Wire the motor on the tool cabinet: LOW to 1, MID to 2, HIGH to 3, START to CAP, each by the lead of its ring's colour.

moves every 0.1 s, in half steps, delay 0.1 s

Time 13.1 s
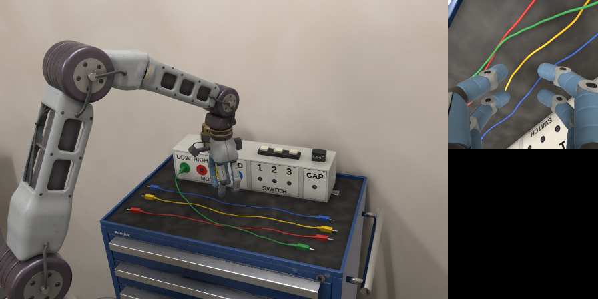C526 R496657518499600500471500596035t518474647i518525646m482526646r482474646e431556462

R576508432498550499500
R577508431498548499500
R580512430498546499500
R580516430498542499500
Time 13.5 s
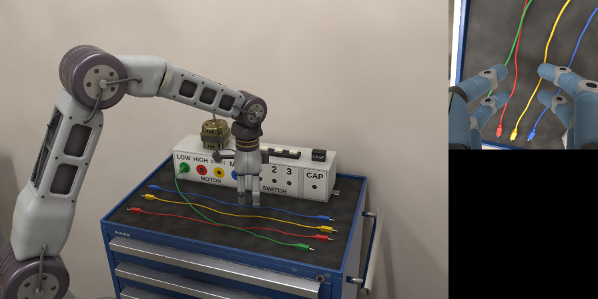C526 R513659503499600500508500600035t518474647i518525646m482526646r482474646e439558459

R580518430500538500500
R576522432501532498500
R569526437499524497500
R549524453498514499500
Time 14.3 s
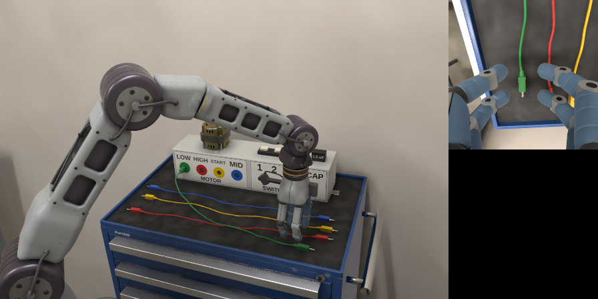C526 R537667481500600500542500591035t518474647i518525646m482526646r482474646e456566453

hold
R500502500t500502500i500499500m500499500r500501500
R500518500t500505500i500496500m500496500r500505500
R501536498t500505500
R503544499t500505500i500496500m500496500r500505500
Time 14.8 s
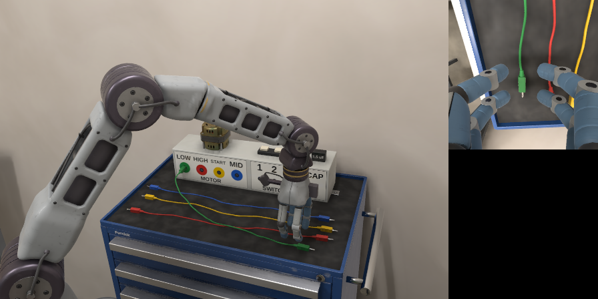C526 R538668481500600500542500591032t518477647i518524646m482525646r482475646e456567453

R501540498t500505500i500496500m500496500r500505500
R501528498t500505500i500496500m500496500r500505500
R500516500t500505500i500496500m500496500r500505500
R500508500t500505500i500496500m500496500r500505500
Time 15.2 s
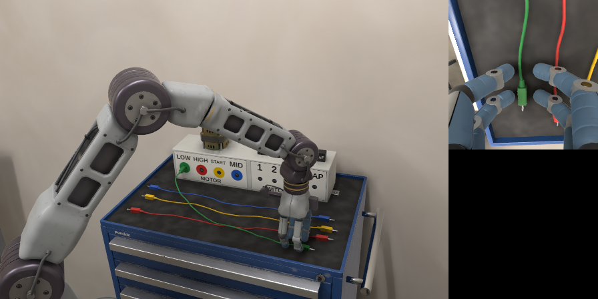C526 R538676481500600500542500591020t518483647i518519646m482520646r482482646e459569454

R500504500t500505500i500496500m500496500r500505500
Rt500505500i500496500m500496500r500505500
Rt500505500i500496500m500496500r500505500
Rt500505500i500496500m500496500r500505500
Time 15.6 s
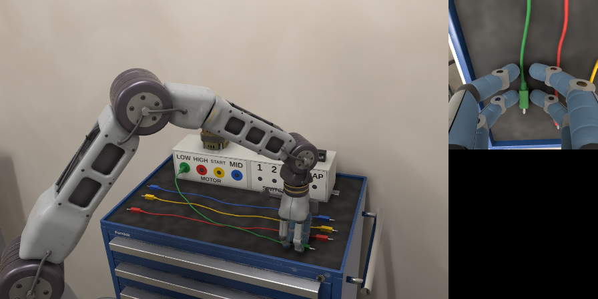C526 R538677481500600500542500591009t518489647i518515646m482515646r482487647e460569454

Rt500505500i500495500m500501500r500501500
R500502500t500505500i500495500m500501500
Rt500506499i500495500r500500499
Ri500495500m500499500
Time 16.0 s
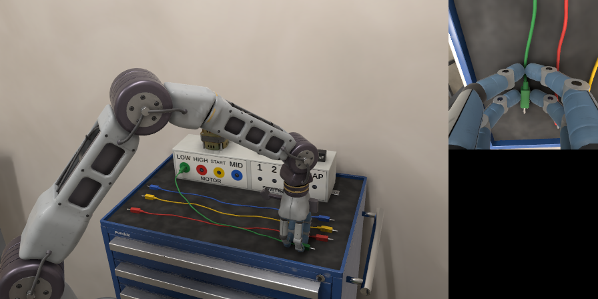C526 R538677481500600500542500591000t519495647i518510647m482515647r482489647e460569454

Ri500494500m500499500
Rt500503499i500497499r500501500
Rt500517491i500477488m500478490r500521490
Rt500530480i500460471m500460475r500539474
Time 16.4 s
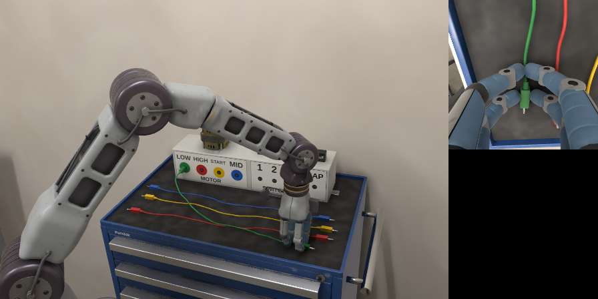C526 R538677481500600500542500591000t519495648i518509648m482516647r482488647e460569454

Rt500537470i500451455m500451460r500548459
Ri500452456m500452461r500546460
Ri500452457r500546461
Rt500534473m500453462
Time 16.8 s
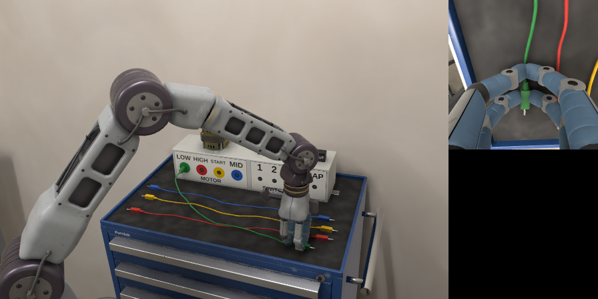C526 R538677481500600500542500591000t519499645i518507646m482513646r482492645e460569454

R498490503500498500500
R496474507500496500500
R482464524500480500500
R467466545500460500500
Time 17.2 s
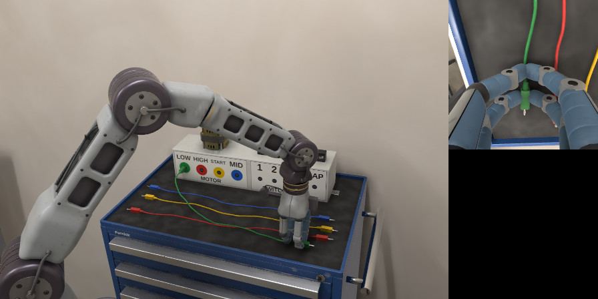C526 R537675482500600500541500591000t519499646i518508647m482513646r482492645e459569454

R456474558500444500500
R458480559500434500500
R462486556502430501500
R464490553502430501500
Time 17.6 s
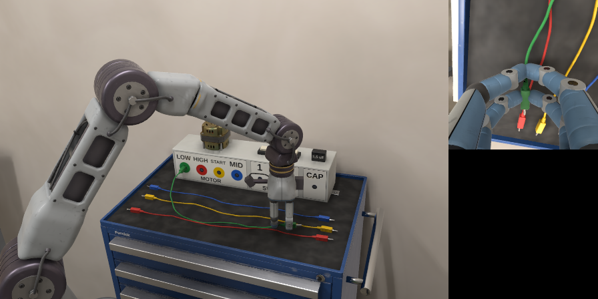C526 R529669492500600500504500600000t519499646i518508647m482513646r482492645e452565458

R468494551502430501500
R469496552502430501500
R473496554500430500500
R473496557500430500500
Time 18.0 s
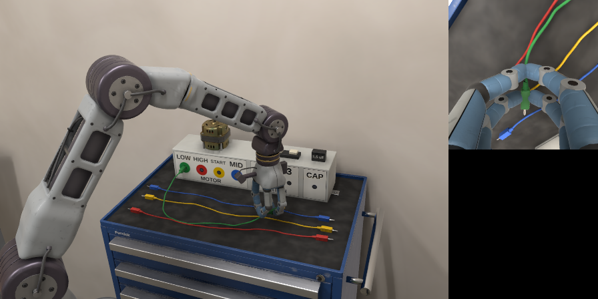C526 R521667505500600500448500585000t519499646i518508647m482513646r482492645e448564463

R472498563502432501500
R472500570502434501500
R475502577500446500500
R478504579500460500500
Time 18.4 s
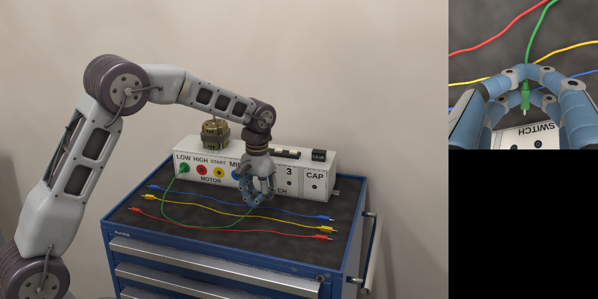C526 R516667517500600500416500554000t519499646i518508647m482513646r482492645e446565468

R485504564500478500500
R495504544502492501500
R501502524
hold
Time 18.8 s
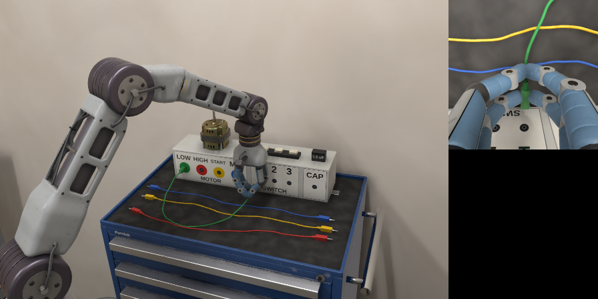C526 R513667531500600500407500537000t519499646i518508647m482513646r482492645e447568475

hold
hold
hold
R508498505500494500500
R516498512498490499500
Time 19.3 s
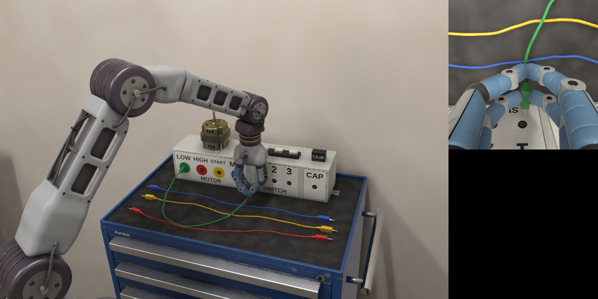C526 R513668532499600500407499537000t519499646i518508647m482513646r482492645e447569476

R515500514
R508500514500498500500
R506500513
R505500510
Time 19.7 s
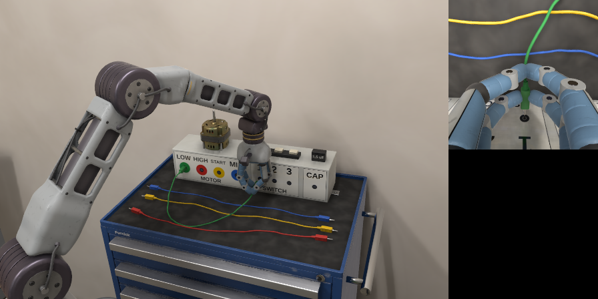C526 R516667535500600500406500533000t519499646i518508647m482513646r482492645e449572478

R504500509
R502498508
R501498506
hold
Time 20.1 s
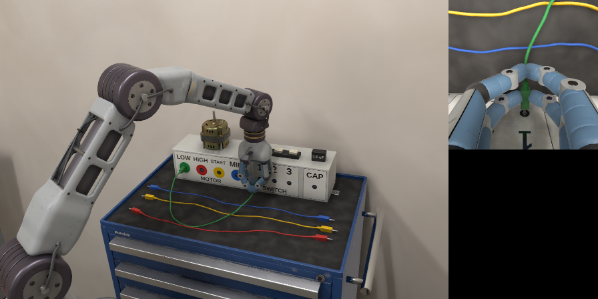C526 R517667536500600500406500533000t519499646i518508647m482513646r482492645e450573479

hold
R504498512
R509498520
R508500521
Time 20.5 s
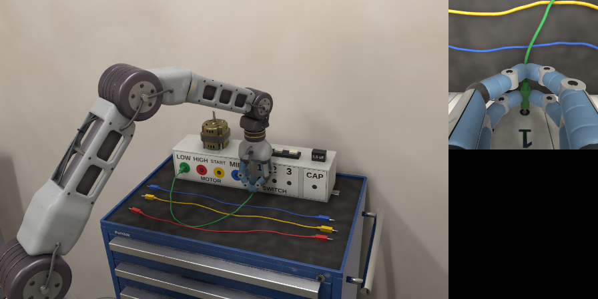C526 R517667537500600500406500533000t519499646i518508647m482513646r482492645e450573479

R508498521
hold
hold
R501500506
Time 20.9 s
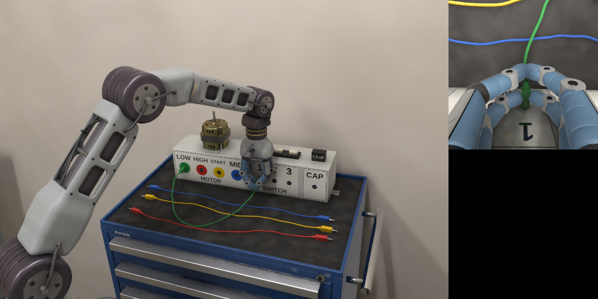C526 R518667539499600499405499533000t519499646i518508647m482513646r482492645e451575481

R500500500
R500500500
hold
hold
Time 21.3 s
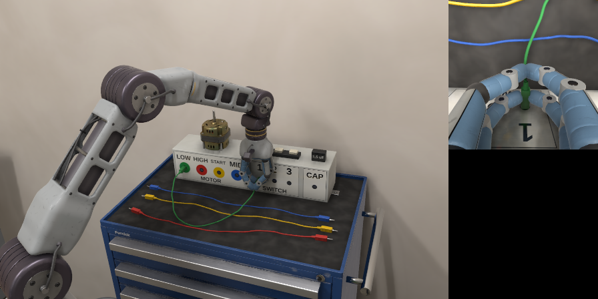C526 R518667539500600500406500533000t519499646i518508647m482513646r482492645e451574480

R501498503t500530477i500456463m500456467r500542467
Rt500510491i500476484m500475486r500522486
R501496503t500484500i500506498m500502499r500493499
R499494502t500476501i500519500m500513501r500482501
R497478498501498498500t500478502i500521502m500515501r500480502
R486464491500496500500t500487501i500515502m500513501r500485502
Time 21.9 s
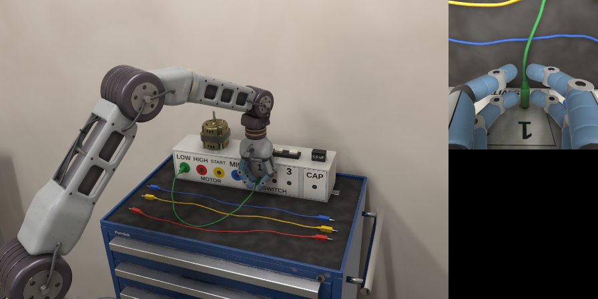C526 R517665539500600500405500532027t519477646i518520646m482522646r482478646e450573480

R453460492500482500500t500496500m500505500r500495500
R420468499500468500500
R402474509500456500500m500499500r500501500
R399486517500448500500m500499500
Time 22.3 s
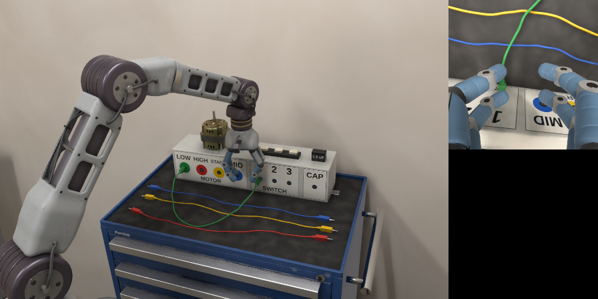C526 R505658538500600500401500516037t519473646i518526646m482527646r482473646e443567477

R401492522500444500500
R404496524499440502500r500501500
R406500528501438503500
R405502530501438503500
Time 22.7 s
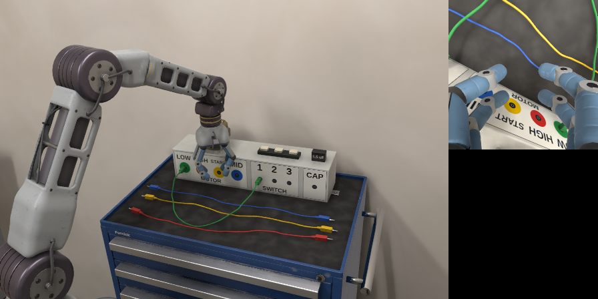C526 R482657544500600500405500468037t519473646i518526647m482527646r482474646e428559475

R404506531500438500500
R405510534500438500500
R402512535501442503500
R402516535501446503500
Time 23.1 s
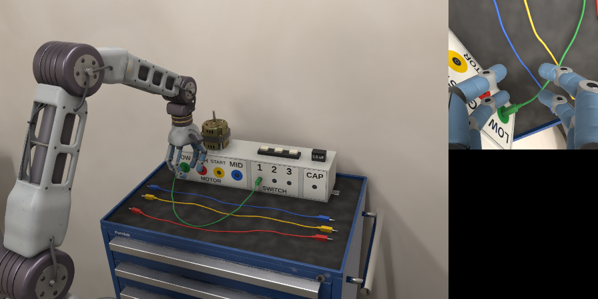C526 R464658550500600500425500433037t519473646i518526647m482527646r482474646e422558475

R405524534500454500500
R414530531500464500500
R438530520502480501500
R465524511502492501500
